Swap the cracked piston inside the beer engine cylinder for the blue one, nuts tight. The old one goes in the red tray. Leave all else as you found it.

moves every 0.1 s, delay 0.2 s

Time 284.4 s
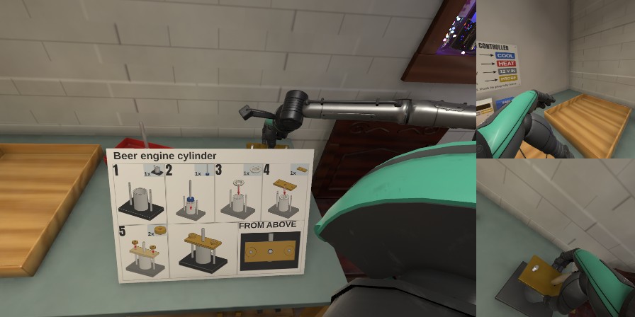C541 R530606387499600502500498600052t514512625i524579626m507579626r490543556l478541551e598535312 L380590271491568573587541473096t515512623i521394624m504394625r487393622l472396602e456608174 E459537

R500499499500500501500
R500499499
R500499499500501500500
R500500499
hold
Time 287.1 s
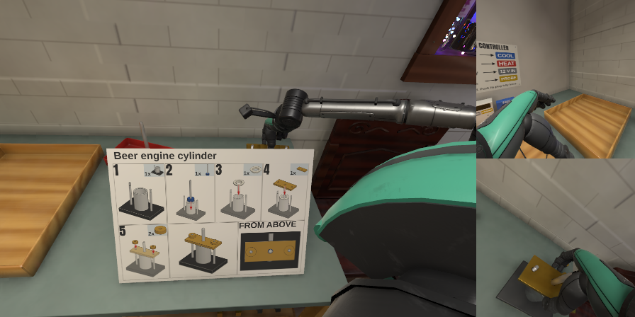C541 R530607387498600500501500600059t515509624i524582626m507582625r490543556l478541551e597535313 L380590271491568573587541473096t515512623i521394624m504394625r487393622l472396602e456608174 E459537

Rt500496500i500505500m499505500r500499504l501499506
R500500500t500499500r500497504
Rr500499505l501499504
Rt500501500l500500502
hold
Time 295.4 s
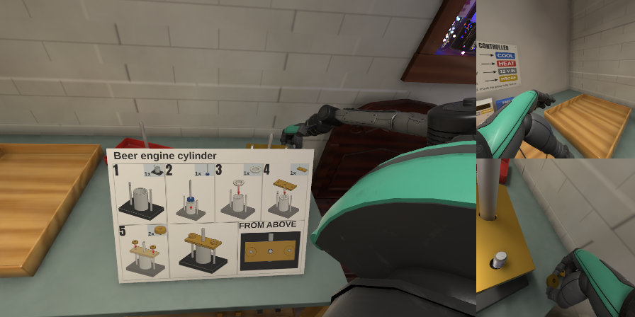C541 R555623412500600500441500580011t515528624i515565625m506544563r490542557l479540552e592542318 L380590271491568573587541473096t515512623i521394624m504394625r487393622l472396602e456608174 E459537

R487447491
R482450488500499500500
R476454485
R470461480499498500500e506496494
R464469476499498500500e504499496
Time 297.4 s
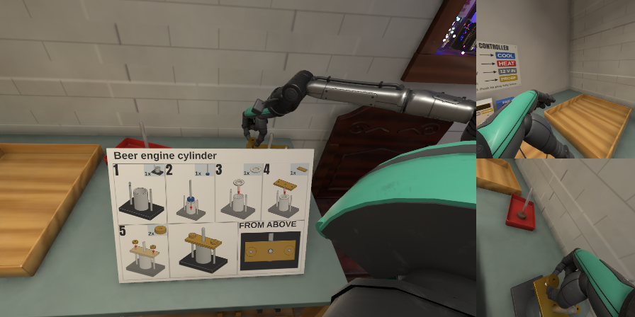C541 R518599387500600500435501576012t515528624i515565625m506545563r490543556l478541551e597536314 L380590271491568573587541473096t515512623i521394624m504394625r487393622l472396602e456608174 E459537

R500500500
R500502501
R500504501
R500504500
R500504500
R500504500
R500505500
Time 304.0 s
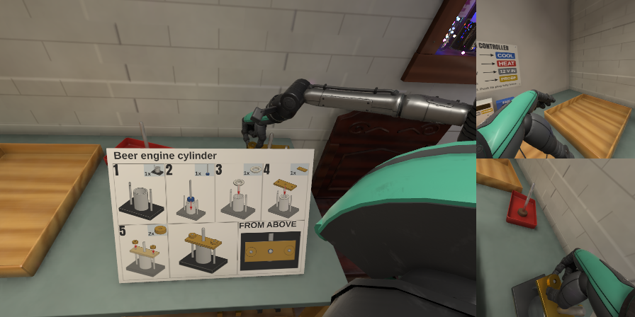C541 R518604387500600500435501576012t515527624i516564625m507544571r490540564l479539558e596537315 L380590271491568573587541473096t515512623i521394624m504394625r487393622l472396602e456608174 E459537

Rm500500497r500500497l500500498
hold
Rm500500497r500501497l500501498
hold
Rm500500497l500501498
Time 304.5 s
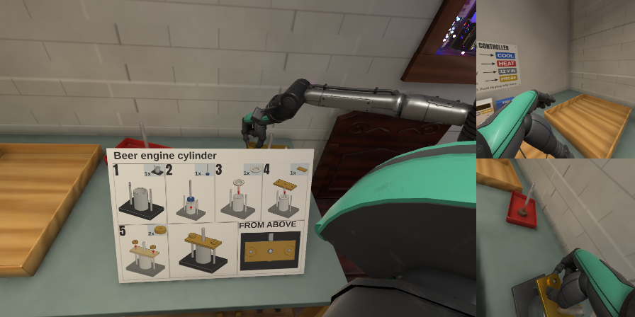C541 R518604387500600500435501576012t515527624i516564626m507544567r491540559l479540554e596536315 L380590271491568573587541473096t515512623i521394624m504394625r487393622l472396602e456608174 E459537

Rm500501498r499501498
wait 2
Rt501506499i501494499m500500501r500499501l500500501
Rt500497500i500503500m500499502r501499503l500499502
Rt499495500i501505500m500499503
Rt494497500i506503500m500500503r500500503l501499502
Rt488501500i512499500m500500503l501500502
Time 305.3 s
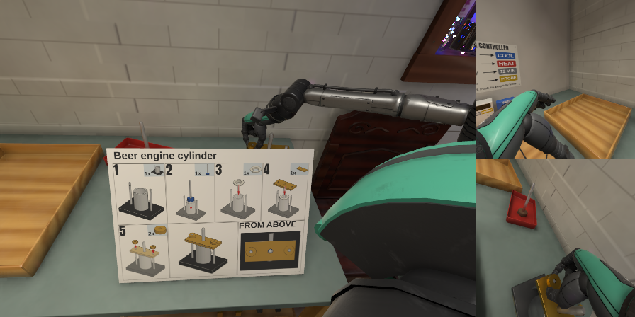C541 R518604387500600500435501576015t515525624i516566626m507544565r491540559l478540553e596536315 L380590271491568573587541473096t515512623i521394624m504394625r487393622l472396602e456608174 E459537

Rt484506500i514494500r500500502
Rt488508500i511492500m500500502r500500502l500500502
Rt496509500i504492499
Rt504510499i497490498
Rt508511499i493489497m500500501
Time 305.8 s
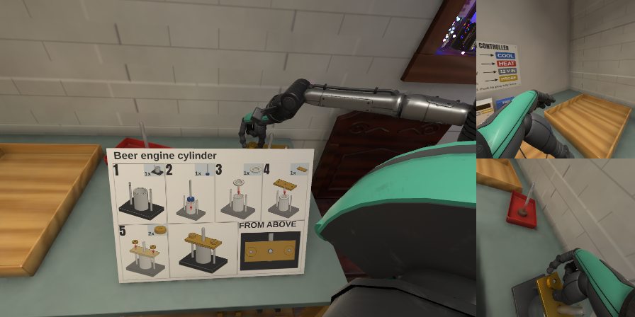C541 R518604387500600500435501576009t498529624i532562626m507544569r491540561l479540556e596536315 L380590271491568573587541473096t515512623i521394624m504394625r487393622l472396602e456608174 E459537

Rt509507500i494493499r500500501
Rt509505500m500500501
Rt510505499i496495498
Rt511505499i495495497m500500501l501500501
Rt511506498i493495497
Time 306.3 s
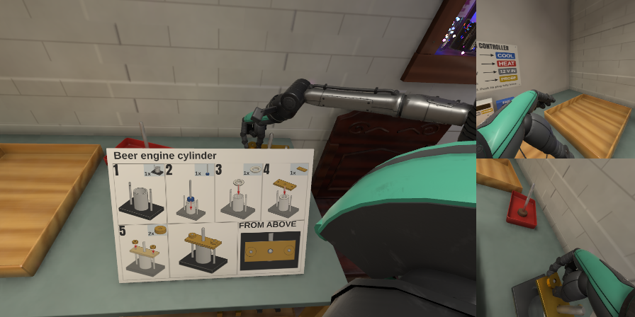C541 R518602391500600500436500577004t502532625i528558626m507544570r491540563l479540556e595535319 L380588276491568573587541473096t515512623i521394624m504394625r487393622l472396602e456606178 E459537

Rt512507498i493495497
Rt512508497i493494497
Rt511509497i494492497
Rt510510497
Rt505499500i497501500
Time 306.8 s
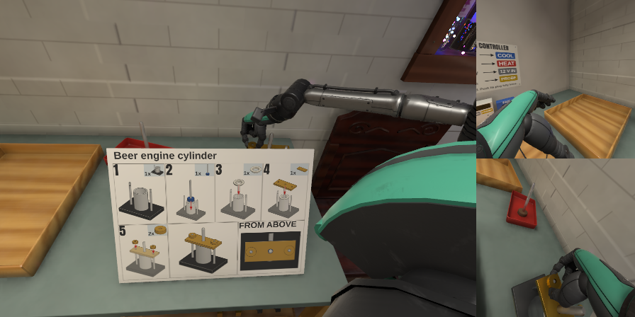C541 R518604387500600500435500576011t511528624i519563626m507544571r491540563l479540557e596536315 L380590271491568573587541473096t515512623i521394624m504394625r487393622l472396602e456608174 E459537

Rt503497500i499504500
Rt501496500i499505500
Rt497497500i503503500
Rt489499500i509500500
Rt484504500i515495500
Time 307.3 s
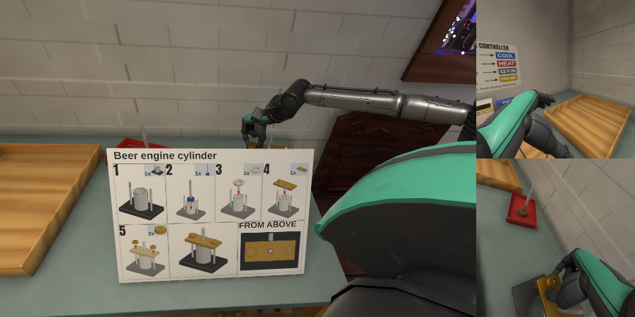C541 R518604387500600500435501576017t516524624i515568626m507544571r491540563l479540557e596536315 L380590271491568573587541473096t515512623i521394624m504394625r487393622l472396602e456608174 E459537

Rt484508500i514492500
Rt492509500i508492500
Rt501510500i500491499
Rt508511499i495490498
Rt509510499i494490497
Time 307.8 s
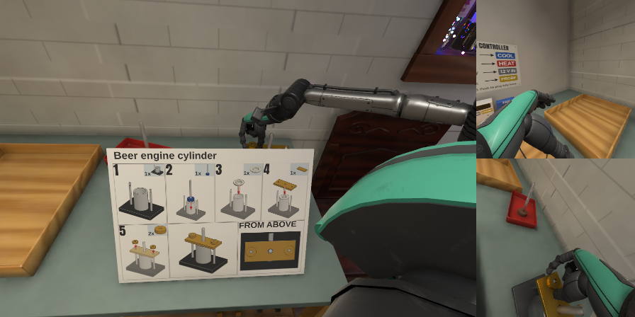C541 R518604387500600500435501576005t499532625i531559626m507544571r491540563l479540557e596536315 L380590271491568573587541473096t515512623i521394624m504394625r487393622l472396602e456608174 E459537

Rt509506499i495494498
Rt509505499
Rt510505499i494495498
Rt511505498i493495497
Rt512506498i493495497
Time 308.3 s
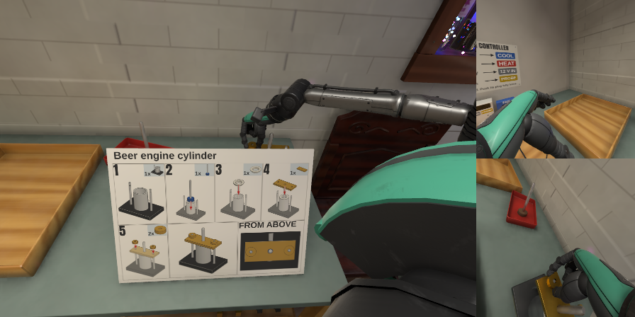C541 R518604387500600500435501576005t502532624i528559626m507544571r491540563l479540557e596536315 L380590271491568573587541473096t515512623i521394624m504394625r487393622l472396602e456608174 E459537

Rt513507498i493494497
Rt512509498i494492497
Rt511510497i495491497
hold
Rt504498500i498502500
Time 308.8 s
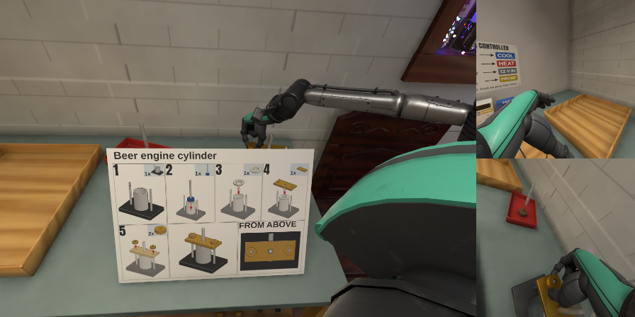C541 R518604387500600500435500576012t512527625i518564626m507544571r491540563l479540557e596536315 L380590271491568573587541473096t515512623i521394624m504394625r487393622l472396602e456608174 E459537

Rt502496500i499504500
Rt499496500i501504500
Rt492498500i506502500
Rt486503500i513497500
Rt483507500i515493500
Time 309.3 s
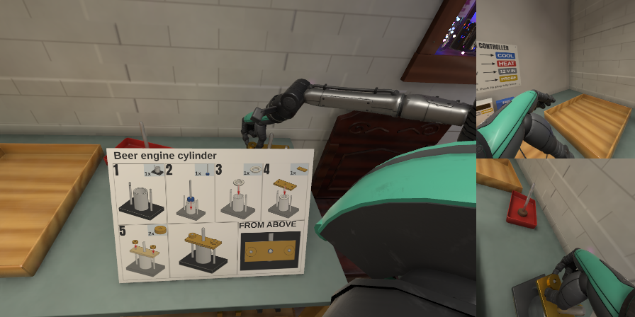C541 R518604387500600500435501576018t515523624i517568626m507544571r491540563l479540557e596537315 L380590271491568573587541473096t515512623i521394624m504394625r487393622l472396602e456608174 E459537

Rt488509500i511492500
Rt497509499i503491499
Rt505510499i496490498
Rt509510499i494489497
Rt509507500i495493498
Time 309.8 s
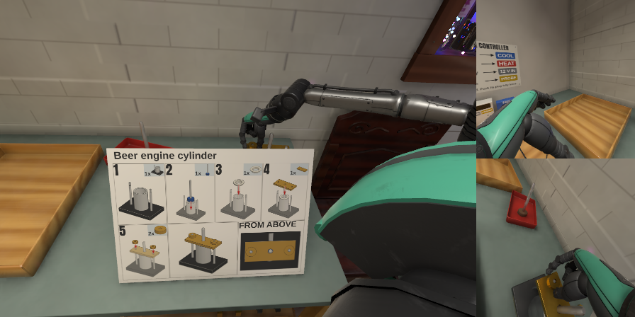C541 R518604387501600500435501576003t500533624i531558625m507544571r491540563l479540557e596536315 L380590271491568573587541473096t515512623i521394624m504394625r487393622l472396602e456608174 E459537

Rt509506500i495494498
Rt510506499i494495498
Rt511506498i494495497
Rt512507498i493495497
Rt512508498i493494497
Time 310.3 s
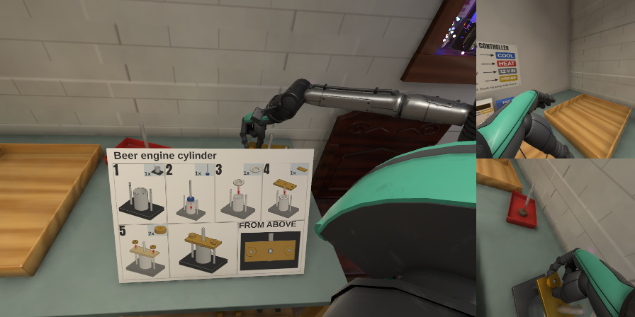C541 R518602391500600500436501577007t503530625i526560626m507544571r491540563l479540557e595535319 L380588276491568573587541473096t515512623i521394624m504394625r487393622l472396602e456606178 E459537

Rt512509497i493493497
Rt510510497i494492497
Rt509510497
Rt504499500i498501500
Rt502496500i499504500
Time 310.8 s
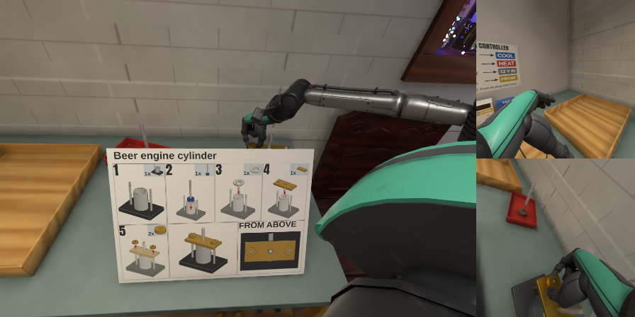C541 R518604387500600500435501576012t514527624i516564625m507544571r491540563l479540557e596536315 L380590271491568573587541473096t515512623i521394624m504394625r487393622l472396602e456608174 E459537

Rt500496500i499505500
Rt496497500i504503500
Rt489501500i511500500
Rt484505500i516494500
Rt485508500i514492500
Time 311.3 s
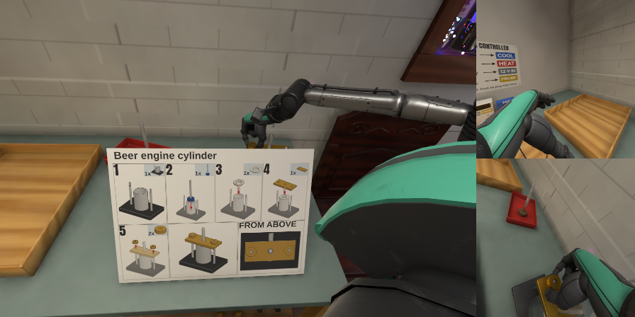C541 R518602391500600500436500577018t514523625i517568626m507544571r491540563l479540557e596535319 L380588276491568573587541473096t515512623i521394624m504394625r487393622l472396602e456606178 E459537

Rt493509500i506491500
Rt502510499i498491498
Rt508511499i493489498
Rt510507500i494492498
Rt509506500
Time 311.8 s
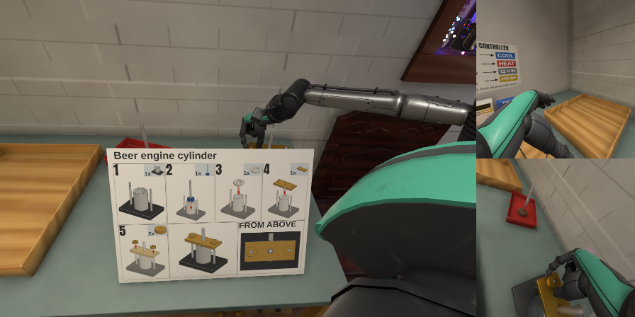C541 R518604387501600500435501576003t500533625i530557625m507544571r491540563l479540557e596536315 L380590271491568573587541473096t515512623i521394624m504394625r487393622l472396602e456608174 E459537

Rt509505499i495495497
Rt510506498i495495497
Rt511506498i493495497
Rt511506498i493495498
Rt512507498i493494498
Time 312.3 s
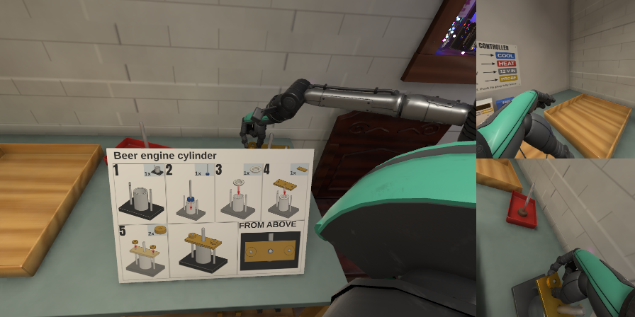C541 R518604387500600500435501576006t504531624i526559625m507544571r491540563l479540557e596536315 L380590271491568573587541473096t515512623i521394624m504394625r487393622l472396602e456608174 E459537

Rt511509497i494493497
Rt510510497
Rt506500500i497501500
Rt503497500i498503500
Rt502495500i498505500
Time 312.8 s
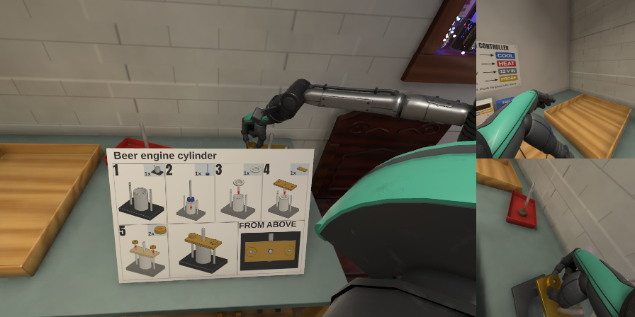C541 R518604387500600500435500576012t515527624i516564625m507544571r491540563l479540557e596536315 L380590271491568573587541473096t515512623i521394624m504394625r487393622l472396602e456608174 E459537

Rt498496500i501504500
Rt491499500i508501500
Rt485504500i514496500
Rt484508500i516492500
Rt490509500i510492500
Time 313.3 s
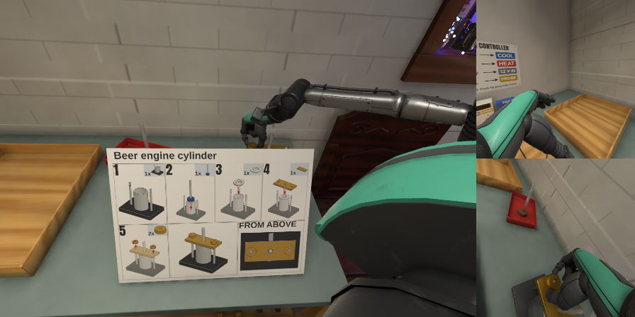C541 R518604387500600500435501576017t508524625i522568626m507544571r491540563l479540557e596536315 L380590271491568573587541473096t515512623i521394624m504394625r487393622l472396602e456608174 E459537

Rt499510499i502491499
Rt506511499i495490498
Rt509510499i493489497
Rt509506500i495493498
Rt509505500i495494498
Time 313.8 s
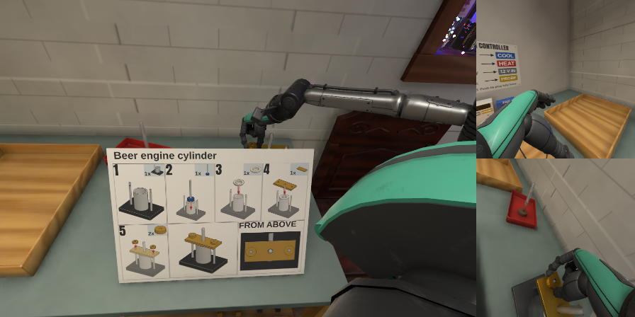C541 R518604387500600500435501576002t500534624i530557625m507544571r491540563l479540557e596536315 L380590271491568573587541473096t515512623i521394624m504394625r487393622l472396602e456608174 E459537

Rt510505499i495495497
Rt511505498i493495497
Rt512506498i493495497
Rt513507498i493494498
Rt512508498i493493498
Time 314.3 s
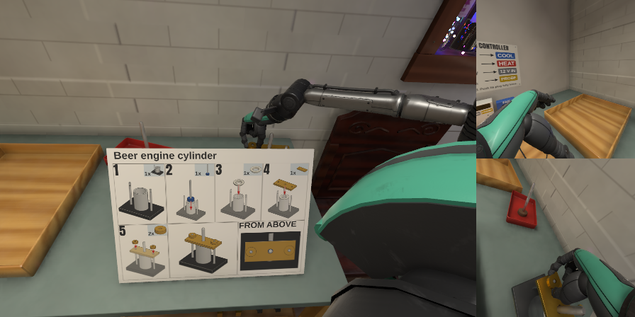C541 R518604387500600500435501576007t504531624i525561626m507544571r491540563l479540557e596536315 L380590271491568573587541473096t515512623i521394624m504394625r487393622l472396602e456608174 E459537

Rt511509497
hold
Rt505499499i498501499
Rt502496500i498504500
Ri499504499
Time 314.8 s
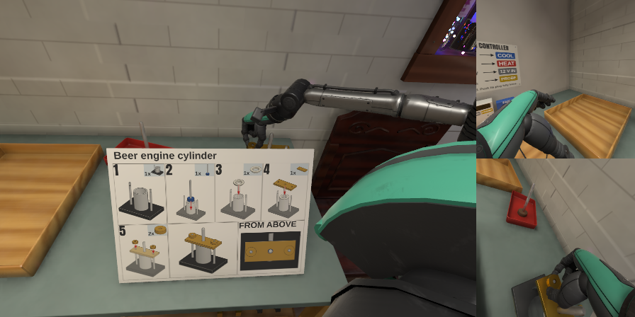C541 R518604387500600500435500576012t515527624i516564626m507544571r491540563l479540557e596536315 L380590271491568573587541473096t515512623i521394624m504394625r487393622l472396602e456608174 E459537

Rt494497500i505502500
Rt487501500i512498500
Rt483506500i516494500
Rt487509500i512492500
Rt495510500i505492499
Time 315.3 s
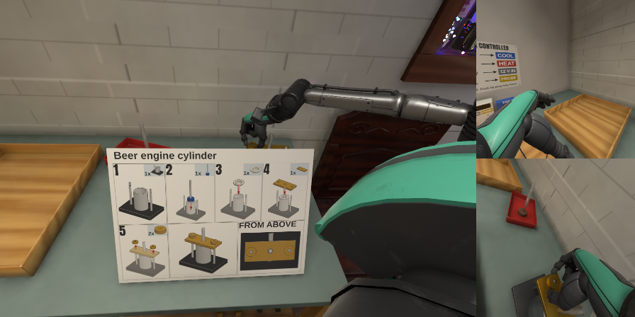C541 R518604387500600500435501576015t505525624i526566626m507544571r491540563l479540557e596536315 L380590271491568573587541473096t515512623i521394624m504394625r487393622l472396602e456608174 E459537

Rt504510499i497490498
Rt508510499i494489497
Rt509507500i494493498
Rt509506500
Rt510506499i495494498
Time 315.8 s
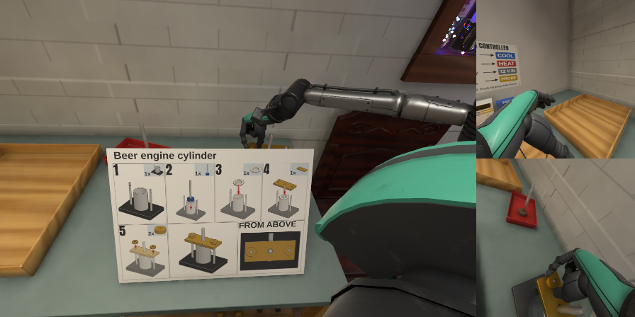C541 R518604387500600500435501576002t500533624i530557625m507544571r491540563l479540557e596536315 L380590271491568573587541473096t515512623i521394624m504394625r487393622l472396602e456608174 E459537

Rt511506499i494495498
Rt512506498i493495497
Rt512507498i492494497
Rt512508497i493493497
Rt511510497i494491497
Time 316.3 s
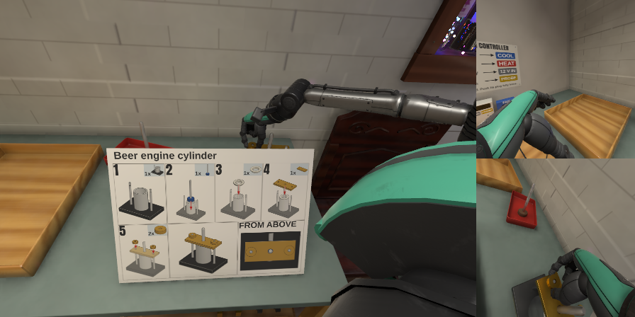C541 R518604387500600500435500576009t506529625i524562626m507544571r491540563l479540557e596536315 L380590271491568573587541473096t515512623i521394624m504394625r487393622l472396602e456608174 E459537

Rt509511497
Rt504500500i497501500
Rt502497500i499503500
Rt501496500i499505500
Rt497497500i503503500
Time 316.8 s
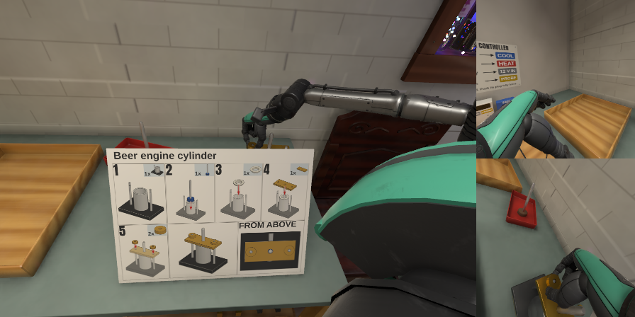C541 R518604387500600500435500576014t516526625i515565626m507544571r491540563l479540557e596536315 L380590271491568573587541473096t515512623i521394624m504394625r487393622l472396602e456608174 E459537

Rt490500500i510500500
Rt484505500i515495500
Rt484508500i515492500
Rt491509499i508492499
Rt501510499i500491499
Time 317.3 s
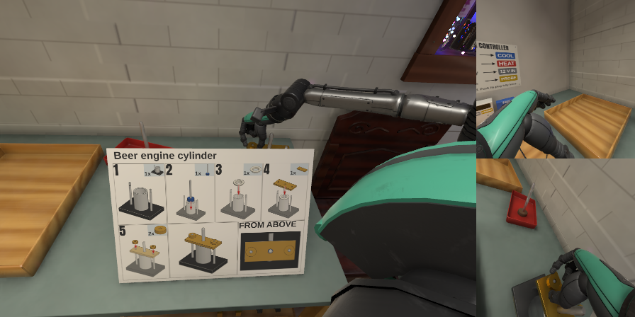C541 R518604387500600500435501576015t504525625i527566626m507544571r491540563l479540557e596536315 L380590271491568573587541473096t515512623i521394624m504394625r487393622l472396602e456608174 E459537

Rt507511499i494490498
Rt509510499i494490498
Rt509506500i495494498
Rt509505500i495495498
Rt510505499i494495497
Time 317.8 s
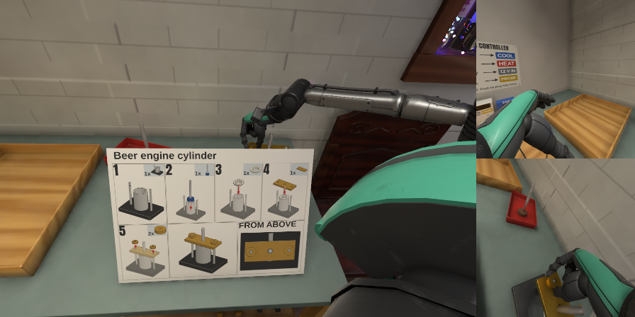C541 R518604387500600500435501576001t500534624i529557626m507544571r491540563l479540557e596536315 L380590271491568573587541473096t515512623i521394624m504394625r487393622l472396602e456608174 E459537

Rt511505498i494495497
Rt512506498i493495497
Rt512507498i493494498
Rt512508498i494493498
Rt510510497i495492497
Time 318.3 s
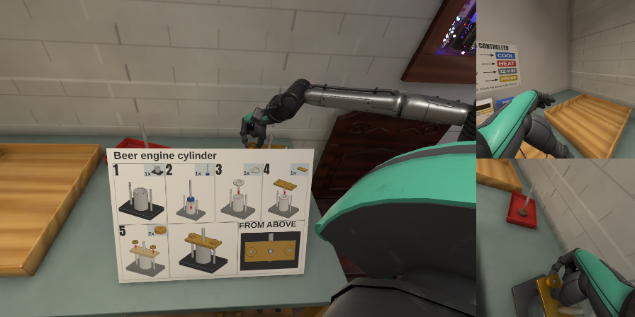C541 R518604387500600500435501576009t507529624i522562626m507544571r491540563l479540557e596536315 L380590271491568573587541473096t515512623i521394624m504394625r487393622l472396602e456608174 E459537

Ri498491497
Rt504498500i498502500
Rt502495500i499505500
Rt500495500i501505500
Rt493498500i507502500
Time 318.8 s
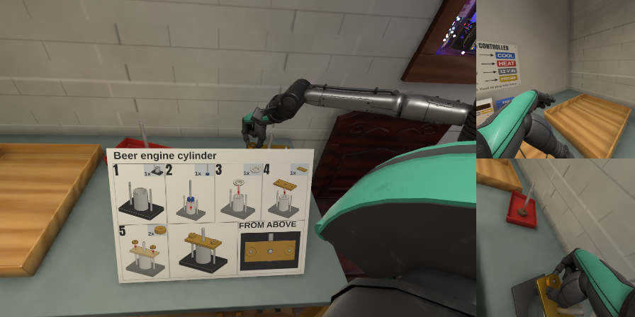C541 R518604387500600500435500576014t516526625i515566626m507544571r491540563l479540557e596536315 L380590271491568573587541473096t515512623i521394624m504394625r487393622l472396602e456608174 E459537

Rt486503500i513498500
Rt483507500i515493500
Rt488509500i511492500
Rt497509499i503491499
Rt505511499i496490498
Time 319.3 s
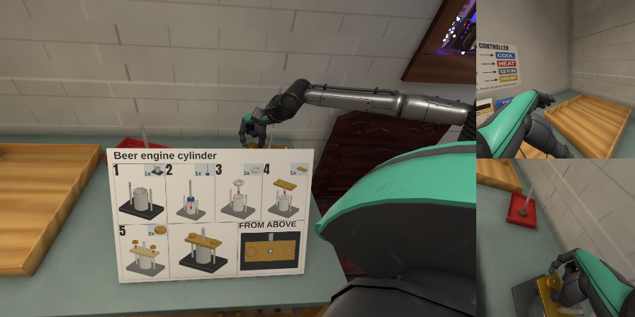C541 R518604387500600500435501576012t501527625i529564626m507544571r491540563l479540557e596536315 L380590271491568573587541473096t515512623i521394624m504394625r487393622l472396602e456608174 E459537

Rt509511499i493489497
Rt509506500i495493498
Rt509505500i495494498
Rt510505499i495495498
Rt511505499i494495498
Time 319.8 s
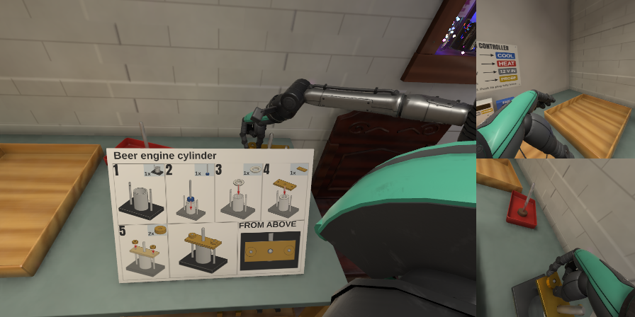C541 R518604387500600500435501576003t501533625i528558625m507544571r491540563l479540557e596536315 L380590271491568573587541473096t515512623i521394624m504394625r487393622l472396602e456608174 E459537

Rt512506498i494495497
Rt512507498i493494497
Rt512508497i493493497
Rt512509497i494492497
hold
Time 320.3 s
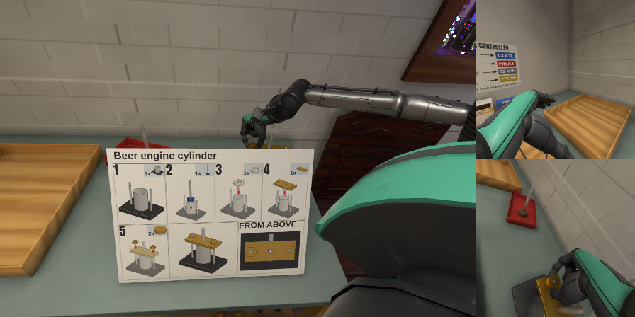C541 R518604387500600500435500576010t508529625i521563626m507544571r491540563l479540557e596536315 L380590271491568573587541473096t515512623i521394624m504394625r487393622l472396602e456608174 E459537

Rt505499500i497501500
Rt503496500i499504500
Rt501496500i499504500
Rt496497500i504503500
Rt488501500i510499500
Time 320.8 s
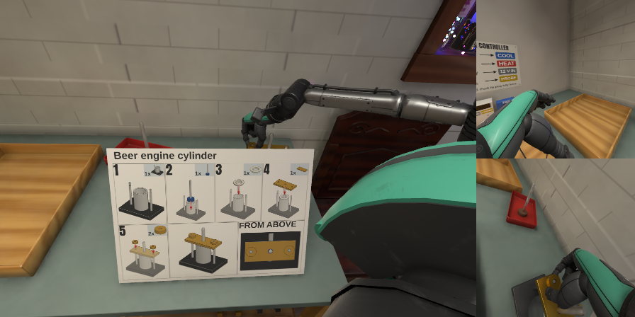C541 R518604387500600500435501576015t516525624i515567626m507544571r491540563l479540557e596536315 L380590271491568573587541473096t515512623i521394624m504394625r487393622l472396602e456608174 E459537

Rt483506500i515495500
Rt485508500i514492500
Rt493509499i507492499
Rt503510499i499490498
Rt508511499i494489497
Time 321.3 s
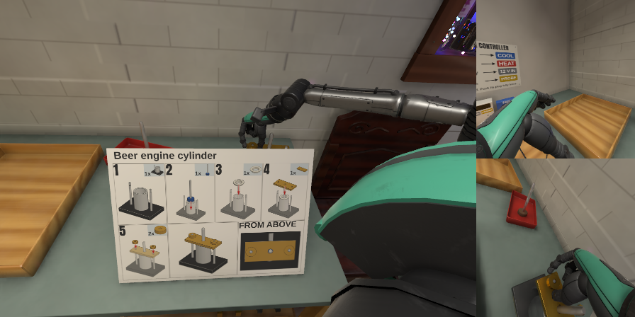C541 R518604387500600500435501576010t499529625i531563626m507544571r491540563l479540557e596536315 L380590271491568573587541473096t515512623i521394624m504394625r487393622l472396602e456608174 E459537

Rt510507500i494492498
Rt509506500
Rt510505499i495494498
Rt510505499i494494498
Rt511506498i493495497
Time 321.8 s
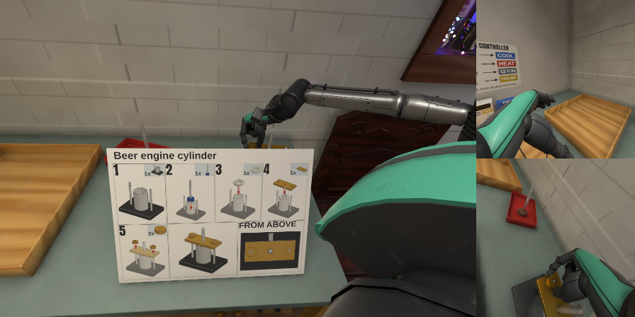C541 R518602391500600500436501577004t502532624i528558625m507544571r491540563l479540557e595535319 L380588276491568573587541473096t515512623i521394624m504394625r487393622l472396602e456606178 E459537

Rt512507498i492494497
Rt513508498i493493497
Rt512509497i494492497
Rt510511497i496491497
Rt505501500i497500500
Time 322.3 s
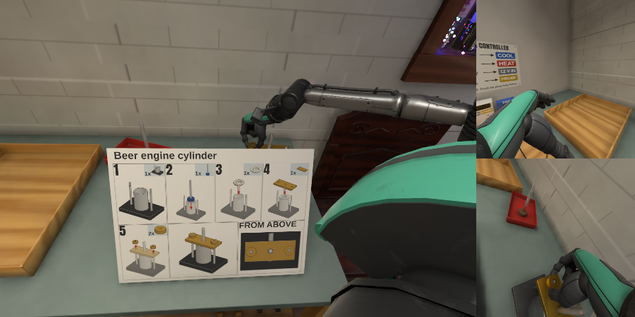C541 R518604387500600500435500576012t510527625i520563626m507544571r491540563l479540557e596536315 L380590271491568573587541473096t515512623i521394624m504394625r487393622l472396602e456608174 E459537

Rt502498500i498503500
Rt501496500i499505500
Rt498497500i501503500
Rt492499500i508501500
Rt485504500i514496500
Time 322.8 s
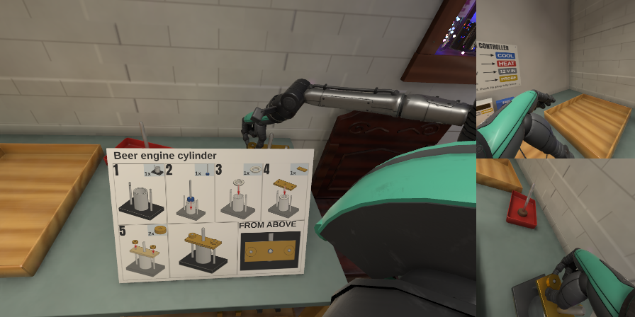C541 R518604387500600500435501576017t516524625i515568626m507544571r491540563l479540557e596536315 L380590271491568573587541473096t515512623i521394624m504394625r487393622l472396602e456608174 E459537

Rt484508500i516493500
Rt490509499i510492499
Rt499510499i502491499
Rt506510499i495489498
Rt508510499i493489498
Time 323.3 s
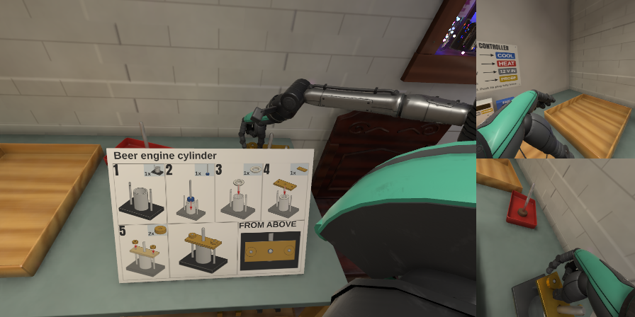C541 R518604387500600500435501576007t499531624i532561625m507544571r491540563l479540557e596536315 L380590271491568573587541473096t515512623i521394624m504394625r487393622l472396602e456608174 E459537

Rt509506500i495494498
Rt509505500i495495498
Rt510505499i494495497
Rt511506498i494495497
Rt511506498i493495497
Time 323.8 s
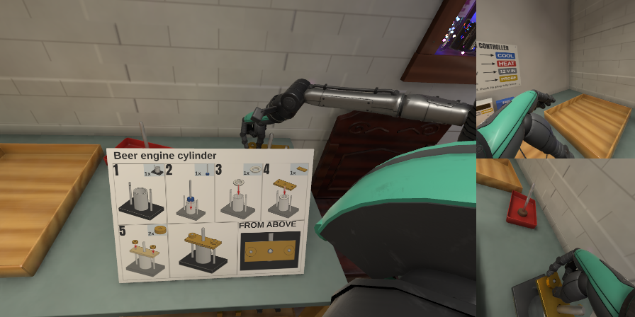C541 R518602391500600500436500577004t502532625i528558626m507544571r491540563l479540557e595534319 L380588276491568573587541473096t515512623i521394624m504394625r487393622l472396602e456606178 E459537

Rt512507498i493494498
Rt512508498i494493498
Rt510510497i495492497
Rt508510497i497491497
Rt504498500i498502500
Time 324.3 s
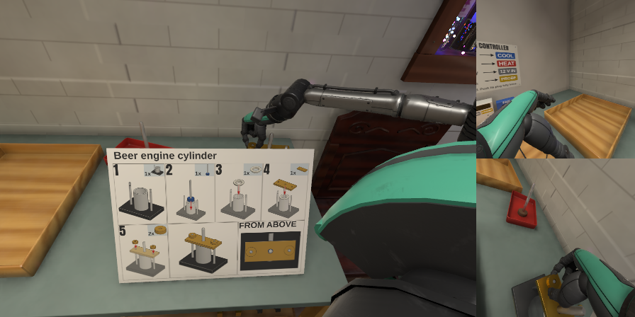C541 R518604387500600500435500576011t512528625i518563626m507544571r491540563l479540557e596536315 L380590271491568573587541473096t515512623i521394624m504394625r487393622l472396602e456608174 E459537

Rt502495500i499505500
Rt500495500i500505500
Rt494497500i505503500
Rt487502500i512498500
Rt484507500i516494500
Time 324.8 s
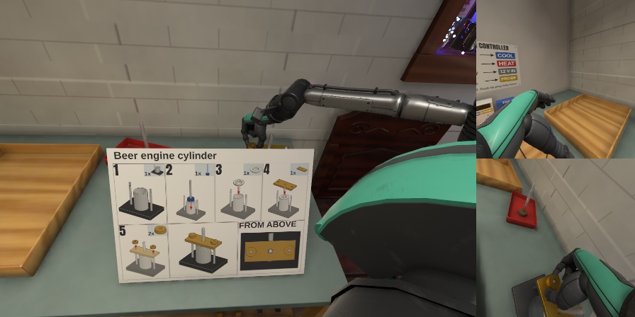C541 R518604387500600500435501576018t515523624i516568626m507544571r491540563l479540557e596536315 L380590271491568573587541473096t515512623i521394624m504394625r487393622l472396602e456608174 E459537

Rt487509500i512491500
Rt495509499i505491499
Rt503510499i497490498
Rt508511499i493490497
Rt509506500
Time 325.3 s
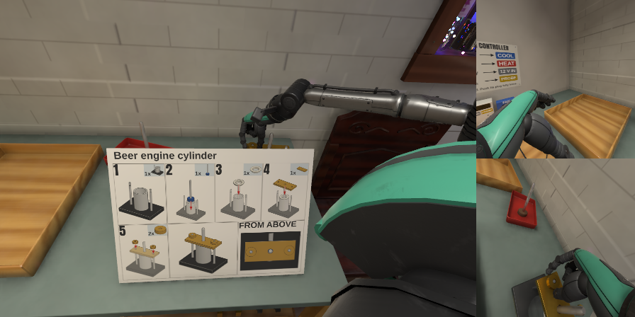C541 R518604387500600500435501576005t499532624i532559625m507544571r491540563l479540557e596536315 L380590271491568573587541473096t515512623i521394624m504394625r487393622l472396602e456608174 E459537

Rt509505500i495494498
Rt510505499i496495498
Rt511505499i495495498
Rt511506498i493495497
Rt512506498i493494497
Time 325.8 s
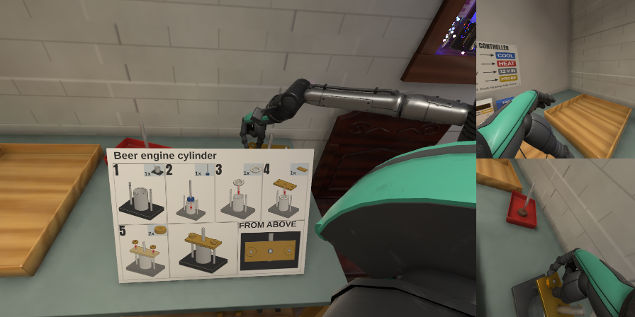C541 R518604387500600500435501576005t503532624i527559625m507544571r491540563l479540557e596536315 L380590271491568573587541473096t515512623i521394624m504394625r487393622l472396602e456608174 E459537

Rt512508498i493493497
Rt511509497i494492497
Rt510510497
Rt506500500i497501500
Rt504497500i499503500
